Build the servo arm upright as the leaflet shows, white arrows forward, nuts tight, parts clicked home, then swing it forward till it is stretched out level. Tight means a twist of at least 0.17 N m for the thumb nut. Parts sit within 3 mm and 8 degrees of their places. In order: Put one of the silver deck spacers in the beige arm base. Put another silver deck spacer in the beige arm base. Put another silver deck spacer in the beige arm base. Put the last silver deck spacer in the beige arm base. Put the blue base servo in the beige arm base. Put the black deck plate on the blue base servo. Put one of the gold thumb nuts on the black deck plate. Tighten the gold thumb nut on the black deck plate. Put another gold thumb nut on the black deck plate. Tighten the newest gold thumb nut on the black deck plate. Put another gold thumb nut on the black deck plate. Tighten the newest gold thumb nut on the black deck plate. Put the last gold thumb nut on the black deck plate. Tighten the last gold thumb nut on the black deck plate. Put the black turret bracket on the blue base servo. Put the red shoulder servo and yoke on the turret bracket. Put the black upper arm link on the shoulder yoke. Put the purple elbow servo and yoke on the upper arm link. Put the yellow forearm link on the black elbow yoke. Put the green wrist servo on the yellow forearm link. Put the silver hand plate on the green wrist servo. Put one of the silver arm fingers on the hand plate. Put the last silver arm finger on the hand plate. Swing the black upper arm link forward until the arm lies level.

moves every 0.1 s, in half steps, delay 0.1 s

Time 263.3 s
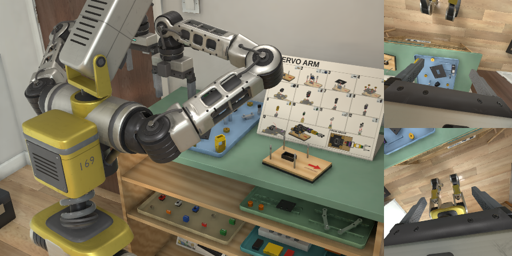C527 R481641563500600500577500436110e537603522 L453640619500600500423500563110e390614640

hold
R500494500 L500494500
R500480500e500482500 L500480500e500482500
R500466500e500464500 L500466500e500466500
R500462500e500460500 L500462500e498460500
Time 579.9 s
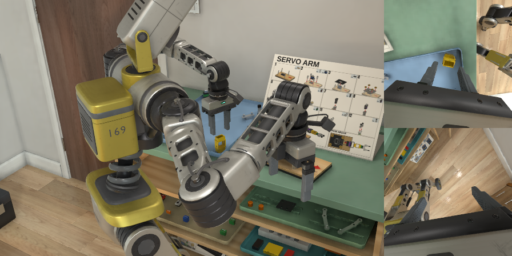C527 R545659477500600500543500410110e499627427 L514698620500600500416500446049e464629671

L499522496
L498536498
L500546500500502500500
L500540500
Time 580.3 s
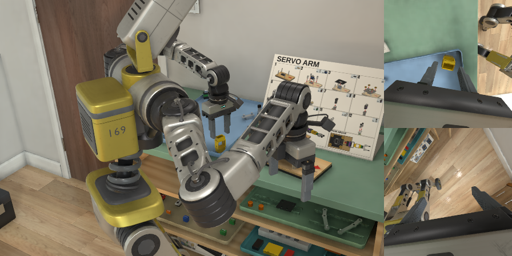C527 R545659477500600500543500410110e499627427 L514704620500600500416500446049e465633670

L500526498e507504497
L500516500
L500510500
L498506500
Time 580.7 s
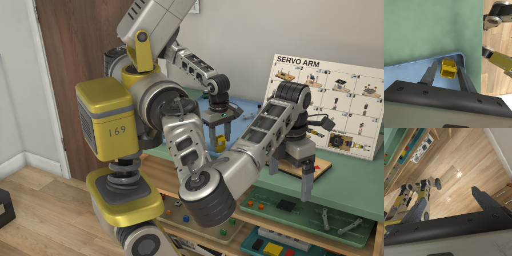C527 R545659477500600500543500410110e499627427 L514709620500600500416500446049e466634669

L500504500
hold
hold
L500500500500500500471
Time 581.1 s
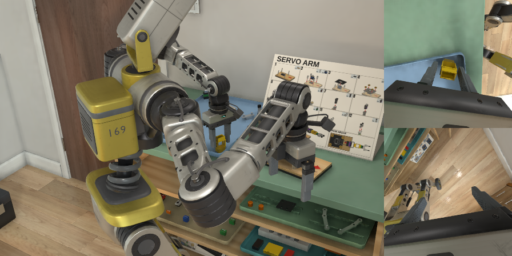C527 R545659477500600500543500410110e499627427 L514710620500600500416500446049e466634669

hold
hold
hold
L500496500
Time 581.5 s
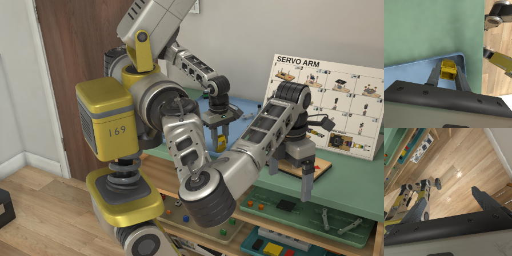C527 R545659477500600500543500410110e499627427 L514710620500600500416500446032e466634669

L500486500
L502470498
L511444496500498500500
L524422491500496502500
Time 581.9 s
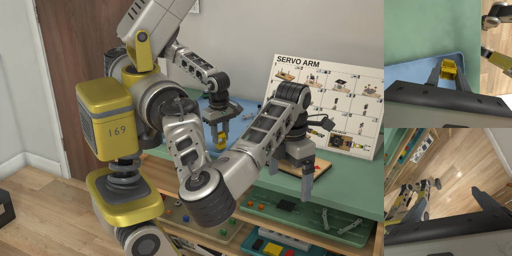C527 R545659477500600500543500410110e499627427 L514705619500600500416500446032e466633670

L539416482500494502500
L552418475500494500500
L558420474500492500500
L561420473500492500500
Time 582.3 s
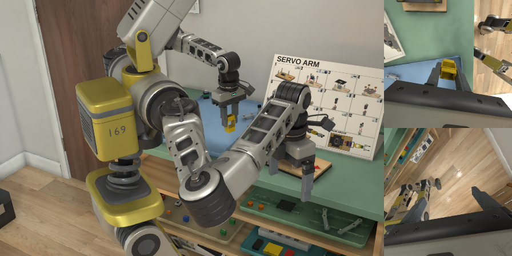C527 R545659477500600500543500410110e499627427 L525685615500600500419500441032e475623666

L561420473500492500500
L561420473500492500500e546456462
L561420473500492500500
L561418473500492500500
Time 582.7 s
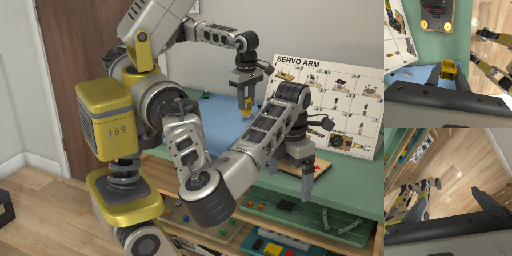C527 R545659477500600500543500410110e499627427 L539666609499600500423499437032e486614657

L559420472500492498500
L561420473500492498500
L563420473500492500500
L563424471500492500500
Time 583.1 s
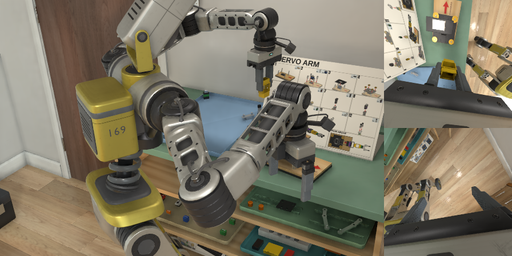C527 R545659477500600500543500410110e499627427 L553648602499600499427499432032e495606644

L567440470500492498500
L569456470500490498500
L556476476500492498500
L539494486502496498500
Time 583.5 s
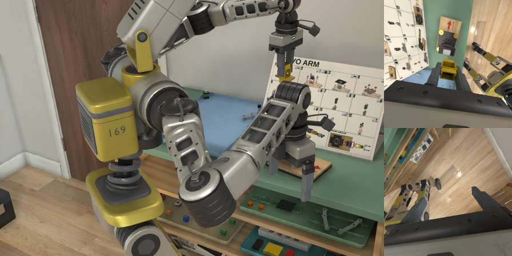C527 R545659477500600500543500410110e499627427 L566638596499600499431499427032e504601627

L521506495
L509510497500498498500
L502510500
hold
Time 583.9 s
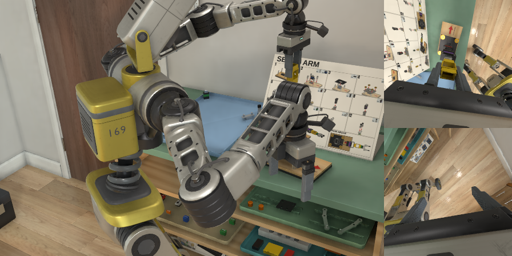C527 R545659477500600500543500410110e499627427 L569640595500600500432500427032e505602624

hold
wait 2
L500512500
L500524500500500502500
L500526502
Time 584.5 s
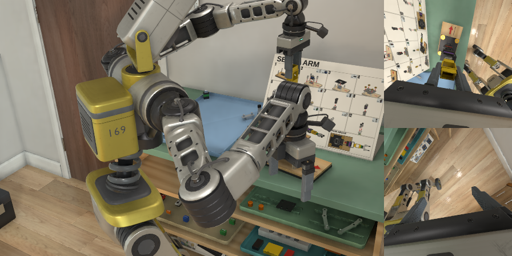C527 R545659477500600500543500410110e499627427 L569642595500600500432500426032e505603624

L500522500
L498518500
L498516500
L500516500
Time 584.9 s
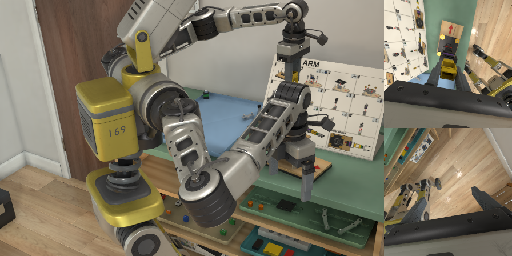C527 R545659477500600500543500410110e499627427 L569646595500600500432499427032e505605626

L500516500
L500516500
L500516500
hold
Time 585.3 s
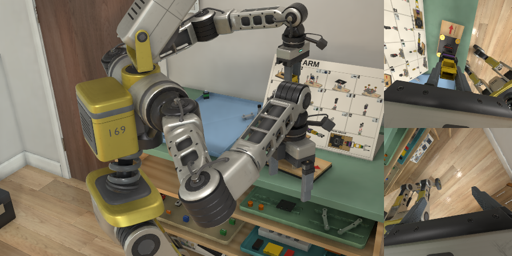C527 R545658477500600500543500410110e499627427 L569648595500600500432500426032e505606627

hold
L500512500
L500506500
L500502500
L500498500
hold
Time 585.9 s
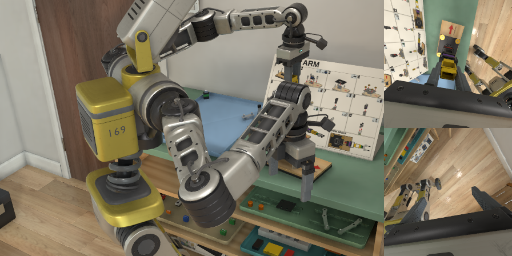C527 R545659477500600500543500410110e499627427 L569648595500600500432500427032e505606627

hold
hold
L500500500500500500515
L500502500500500500514
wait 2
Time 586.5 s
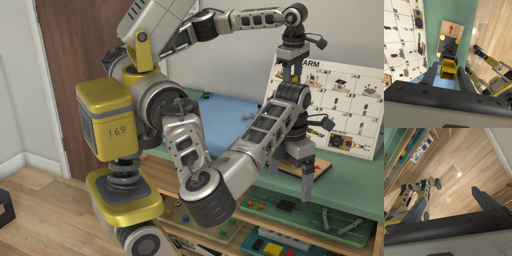C527 R545659477500600500543500410110e499627427 L569649595500600500432500427046e505606627

L500498500
L500488500
L498472500
L498452502
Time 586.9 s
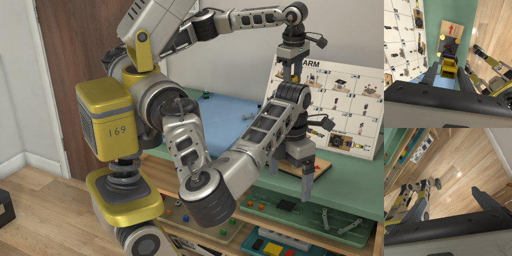C527 R545659477500600500543500410110e499627427 L569646595500600500432500427046e505605626

L493442507
L479456521500498500500
L464478539500494500500
L449498557500492500500
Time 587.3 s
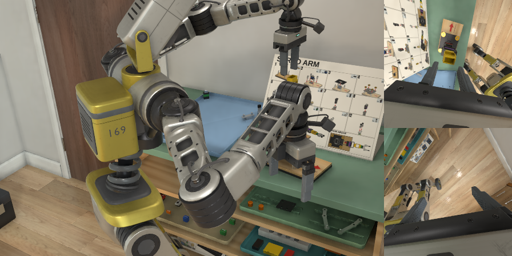C527 R545659477500600500543500410110e499627427 L564636600500600500434500425046e502600630

L437510567500492502500
L432514573500492502500
L432514573500492500500
L432512573500492500500e432506573
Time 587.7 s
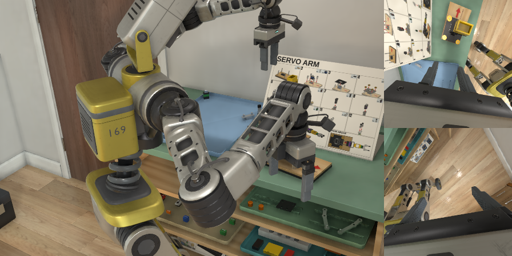C527 R545659477500600500543500410110e499627427 L550639615500600500438500421046e489602650

L433512571500492502500
L433514571500492502500
L433514571500492502500
L432512573500492502500
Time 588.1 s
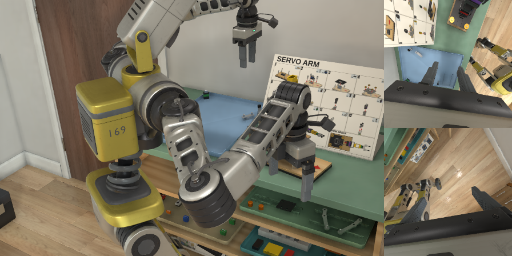C527 R545659477500600500543500410110e499627427 L535642631500600500444500417046e473605663

L433512571500492502500
L438512565500492500500
L445510558500492500500
L461508543
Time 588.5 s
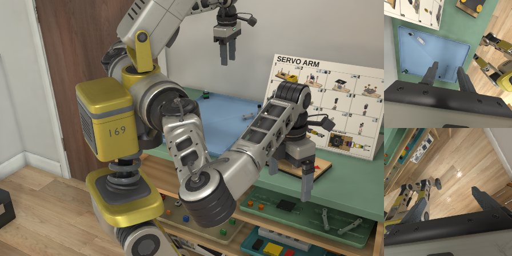C527 R545659477500600500543500410110e499627427 L521644646500600499449500414046e456610671

L478506525500498502500
L490502511
L495500503
hold
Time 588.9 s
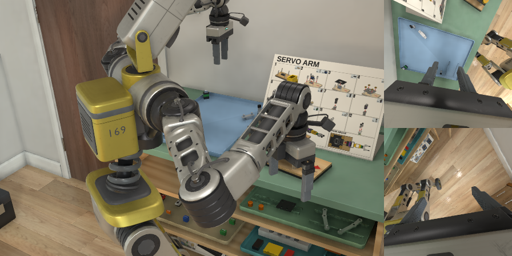C527 R545659477500600500543500410110e499627427 L518645649500600499449499414046e453611672

hold
B500500499
B500500491
B500500476
L502500498 B500500459
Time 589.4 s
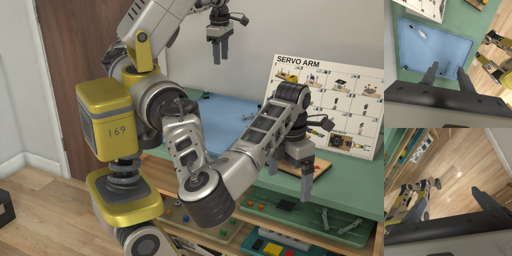C527 R544659475500600500541500409110e495627426 L520645648500600499448499415046e457611672

R498500498 B500500446
R498500498 L502500498 B500500438
B500500434
B500500436
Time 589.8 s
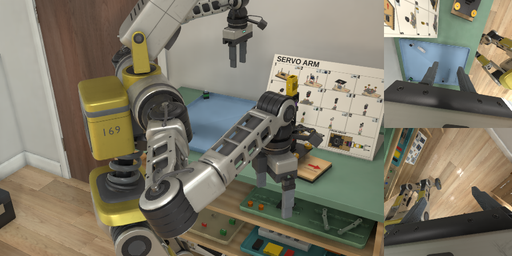C527 R530659460500600500525500403110e472627420 L537645634499600499434499425046e481611669

B500500442
R500500500 B500500453
B500500468
B500500484
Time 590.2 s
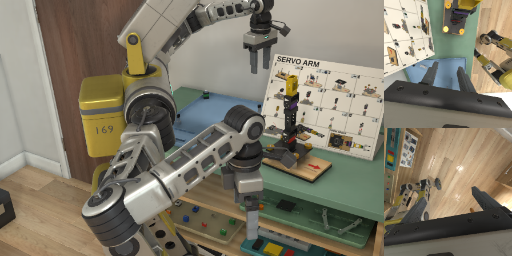C527 R515659448500600500509500400110e453627418 L550645619499600500422499437046e499611663

R502500502 L497500504
hold
hold
hold
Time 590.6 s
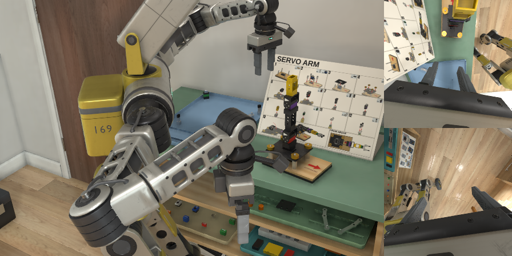C527 R514659447500600500507500400110e452627418 L551645618499600500422499438046e499611663

L497504510500498500473
L491510521498494498500
L482520538496490497500
L476528555496484497500
